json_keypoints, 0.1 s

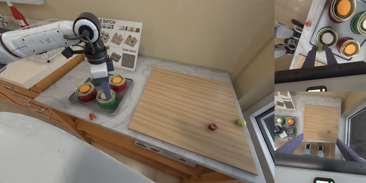R 348 -51 536, 34 0 -94, 0 -100 0, 128. L 369 283 107, 0 0 -100, 78 62 0, 32. Head 25 48. Camera 141 33 461, 61 28 -74, 42 -91 0
{"right": {"points": [306.8, -51.0, 648.6, 347.6, 23.3, 535.9, 347.7, -124.7, 535.5]}, "left": {"points": [369.5, 282.8, 226.7, 389.6, 298.8, 106.6, 349.1, 266.4, 106.7]}, "head": [0.437, 0.838]}

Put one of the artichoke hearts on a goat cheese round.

{"right": {"points": [307.0, -51.2, 648.5, 347.8, 23.0, 535.8, 347.8, -125.0, 535.5]}, "left": {"points": [380.0, 309.8, 225.7, 397.4, 328.1, 105.6, 362.5, 291.2, 105.7]}, "head": [0.435, 0.839]}
